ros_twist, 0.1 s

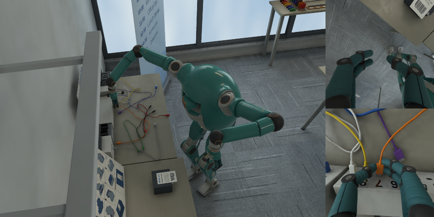R 426 -552 792, -1 -1 -100, 39 92 -2, 10, tips 0 -14 145, 12 12 146, -12 14 147. L 361 405 986, 1 -5 -100, 1 -100 5, 30, tips 0 24 145, 12 -23 146, -12 -23 146. Base. Camera 1098 1029 2312, -42 -59 -69, -79 61 -5

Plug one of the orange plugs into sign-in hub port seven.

right_twist: {linear: {x: 0.024, y: -0.009, z: -0.009}, angular: {x: 0.00, y: 0.00, z: 0.00}}
right_gripper: {position: 0.000}
right_thumb: {thumb_x: 0.000, thumb_y: 0.013, thumb_z: -0.010}
right_index: {index_x: 0.000, index_y: -0.009, index_z: -0.009}
right_middle: {middle_x: 0.000, middle_y: -0.017, middle_z: -0.007}
left_twist: {linear: {x: 0.000, y: 0.000, z: 0.000}, angular: {x: 0.00, y: 0.00, z: 0.00}}
left_gripper: {position: 0.030}
left_thumb: {thumb_x: 0.000, thumb_y: 0.000, thumb_z: 0.000}
left_index: {index_x: 0.000, index_y: 0.000, index_z: 0.000}
left_middle: {middle_x: 0.000, middle_y: 0.000, middle_z: 0.000}
cmd_vel: {linear: {x: 0.000, y: 0.000}, angular: {z: 0.00}}
